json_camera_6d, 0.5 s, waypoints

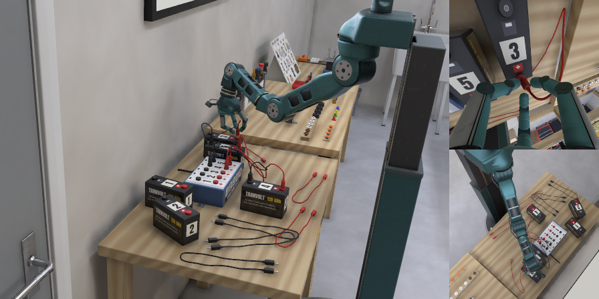R 47 -86 2114, 28 77 57, 79 -52 33, 23, tips 0 -17 152, 18 11 152, -19 11 152. Base. Camera 888, 6 -92 -39
{"arm": {"position": [0.047, -0.086, 2.114], "rotation": [-0.549, -0.358, 0.755, 0.788, -0.522, 0.325], "gripper": 0.023, "thumb": [0.000, -0.017, 0.152], "index": [0.018, 0.011, 0.152], "middle": [-0.019, 0.011, 0.152]}, "base": [0.000, 0.000, 0.000]}

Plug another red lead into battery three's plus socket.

{"arm": {"position": [0.055, -0.098, 2.113], "rotation": [-0.541, -0.363, 0.758, 0.838, -0.162, 0.521], "gripper": 0.023, "thumb": [0.000, -0.020, 0.153], "index": [0.017, 0.010, 0.153], "middle": [-0.017, 0.010, 0.153]}, "base": [0.000, 0.000, 0.000]}
